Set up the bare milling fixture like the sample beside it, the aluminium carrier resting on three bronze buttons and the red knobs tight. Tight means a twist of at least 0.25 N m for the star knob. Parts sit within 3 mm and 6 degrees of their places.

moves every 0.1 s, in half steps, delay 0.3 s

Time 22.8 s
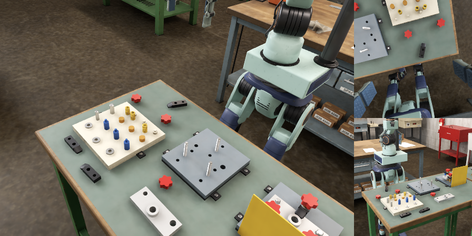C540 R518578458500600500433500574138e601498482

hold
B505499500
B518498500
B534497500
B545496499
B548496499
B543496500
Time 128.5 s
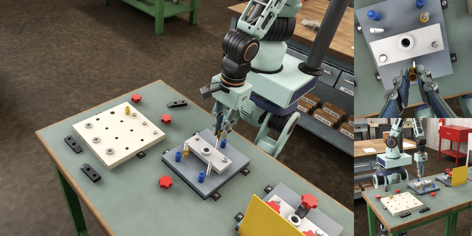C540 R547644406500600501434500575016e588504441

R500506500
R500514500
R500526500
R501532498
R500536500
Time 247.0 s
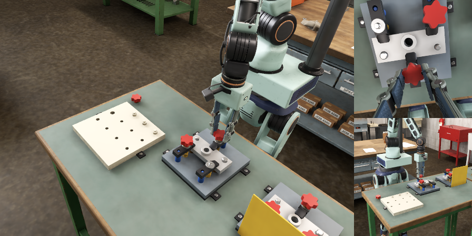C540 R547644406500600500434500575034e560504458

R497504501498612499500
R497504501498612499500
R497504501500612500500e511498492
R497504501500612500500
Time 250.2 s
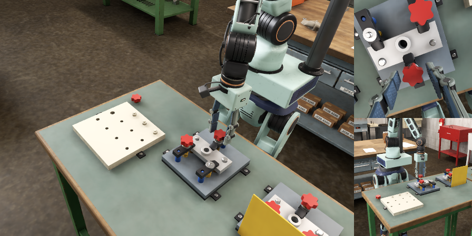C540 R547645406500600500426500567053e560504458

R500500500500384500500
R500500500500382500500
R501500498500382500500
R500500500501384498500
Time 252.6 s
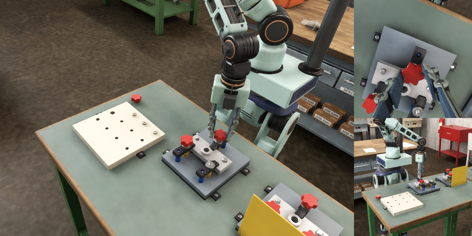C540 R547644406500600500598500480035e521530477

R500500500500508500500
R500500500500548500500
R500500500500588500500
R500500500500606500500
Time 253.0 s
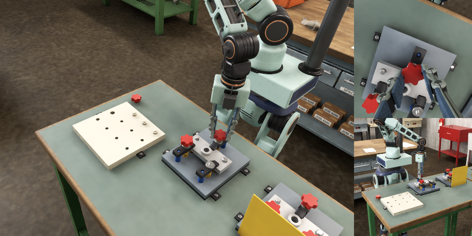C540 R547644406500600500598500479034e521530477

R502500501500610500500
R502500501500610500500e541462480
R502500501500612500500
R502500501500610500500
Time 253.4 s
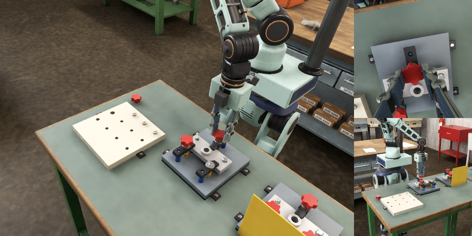C540 R547644406500600500565500424034e527523474

R502500501500608500500
R500500500500610500500
R501500498500612500500
R501500498500610500500e541480480
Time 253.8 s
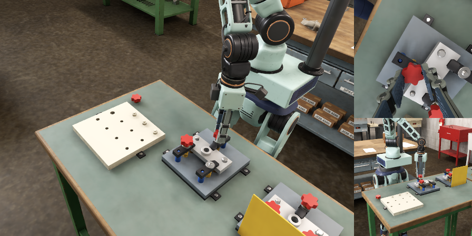C540 R547645406500600500488500401034e537515470

R501500498500612500500
R501500498500612500500
R501500498500610500500
R501500498499610502500e530488484
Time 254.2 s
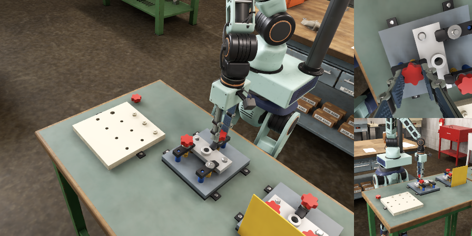C540 R547645406501600500418501443034e547509465

R501500498499610502500
R501500498500610500500
R499500497500610500500
R498500499500612500500
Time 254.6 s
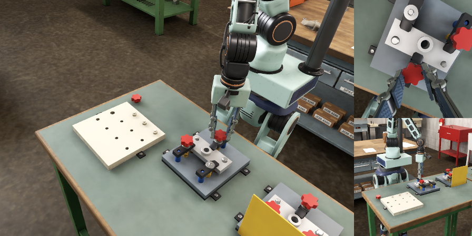C540 R547645406501600500403500523034e555506461

R498500499500612500500
R498500499500612500500
R498500499500610500500
R498500499500610500500
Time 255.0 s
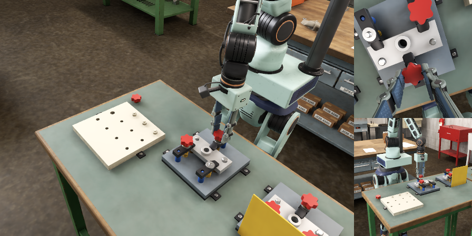C540 R547645406501600500452500588034e561504457

R498500499500610500500
R498500499500610500500
R500500500500610500500e513498493
R500500500500610500500
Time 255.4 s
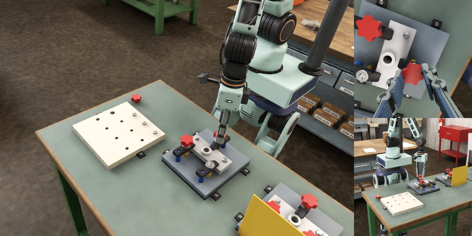C540 R547645406501600500533500594034e566503454

R499500502500612500500
R499500502500610500500
R500500500500604500500
R500500500500564500500
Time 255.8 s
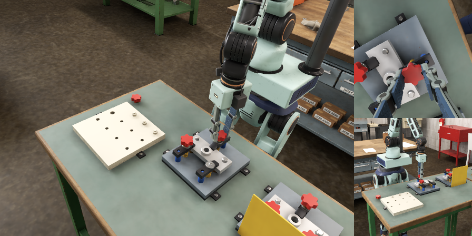C540 R547645406500600500592500539034e569503452

hold
hold
hold
R500500500500500500519
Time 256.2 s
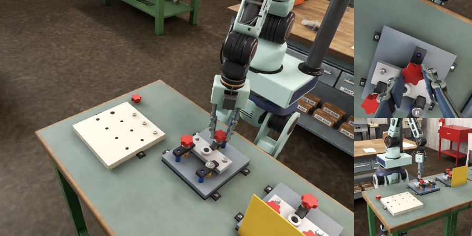C540 R547645406500600500598500480034e573503450

hold
hold
hold
hold
hold
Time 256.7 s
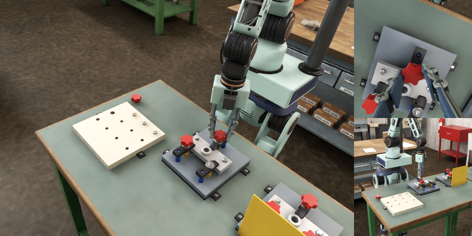C540 R547645406500600500598500480043e573503450

R500500500500474500500
R500500500500426500500
R499500502500392500500
R499500502500382500500
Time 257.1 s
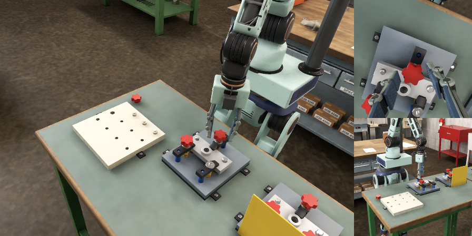C540 R547645406500600500598500482053e573503450

R500500500500382500500e477500515
R500500500500382500500
R500500500500384500500
R502500501500382500500
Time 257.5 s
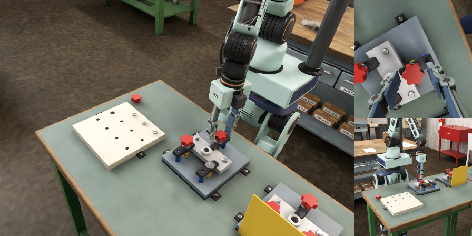C540 R547645406500600500582500558053e570503451

R500500500500380500500
R500500500500382500500
R500500500500382500500e472506515
R500500500500384500500
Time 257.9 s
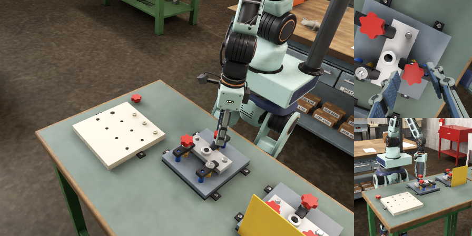C540 R547645406500600500506500600053e566503454

R500500500500382500500
R500500500500382500500
R500500500502380501500e466510519
R500500500500384500500
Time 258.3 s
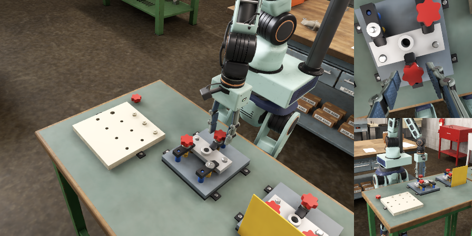C540 R547645406500600500426500567053e560504457

R500500500500382500500
R499500502500382500500
R500500500500380500500e453520523
R500500500500382500500
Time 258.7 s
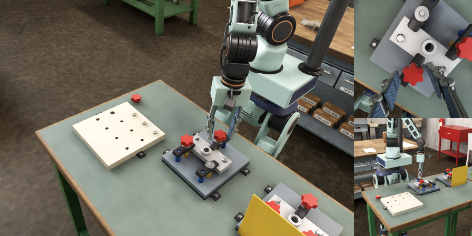C540 R547645406500600500401500484053e553506461

R500500500500384500500
R500502500500382500500
R500502500500380500500e447536525
R500500500500380500500
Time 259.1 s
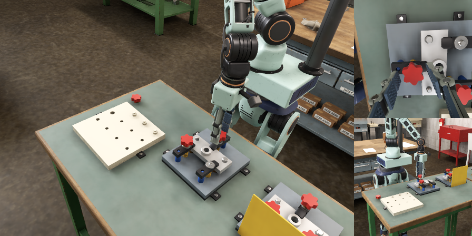C540 R547645406500600500451500413053e544510466

R500500500500382500500
R500500500500382500500
R500500500500382500500e452548520
R500500500500382500500
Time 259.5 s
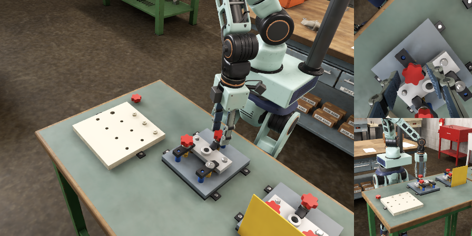C540 R547645406500600500548500412053e531520473

R500500500500410500500
R500500500500456500500
hold
hold
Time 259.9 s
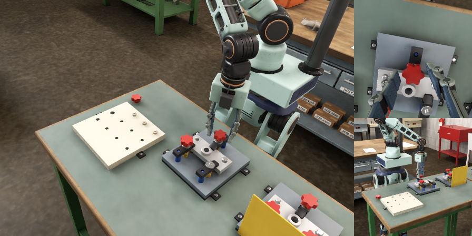C540 R547644406501600500595499469053e523527476

R500500500500502500460
R500500500500502500460
R500500500500500500460
R500500500500500500460
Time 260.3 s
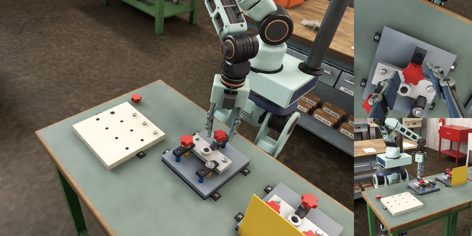C540 R547644406501600500598500480053e521529477

R500500500500500500490
R500500500500500500490
R500500500500508500490
R500502500500546500500
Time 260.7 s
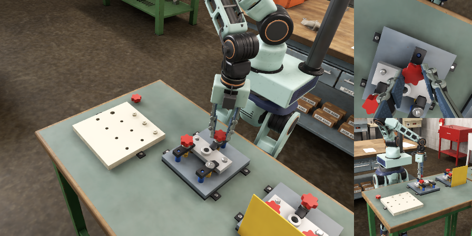C540 R547644406500600500598500480034e521529477

R501502498500588500500e528470485
R501502498500608500500
R500502500500612500500
R500502500500610500500
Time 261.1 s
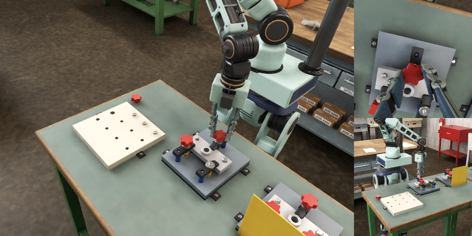C540 R547644406500600500586500449034e524526475

R500502500500612500500
R500502500500610500500e543468477
R500502500500610500500
R500502500500610500500
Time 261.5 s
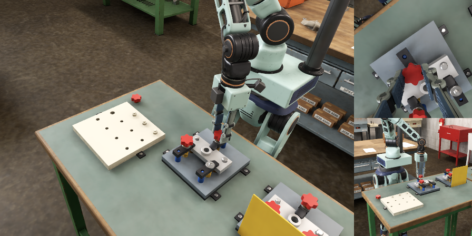C540 R547645406501600500518500402034e535517471

R500502500500610500500
R500502500500610500500
R500502500500610500500e538484479
R500502500500610500500
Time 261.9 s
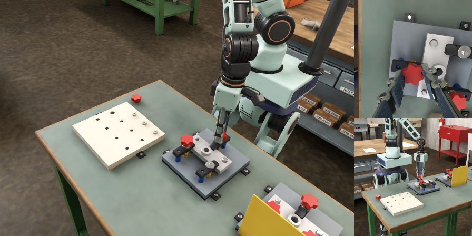C540 R547645406501600500448500415034e542512467

R500502500500612500500
R500502500500612500500
R500502500500610500500
R500502500500608500500
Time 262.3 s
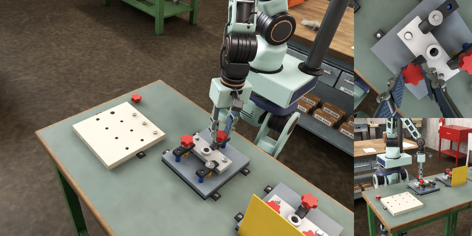C540 R547645406501600500402501481034e551507462

R500502500500612500500
R500502500500610500500e520496488
R500502500500610500500
R501502498500610500500
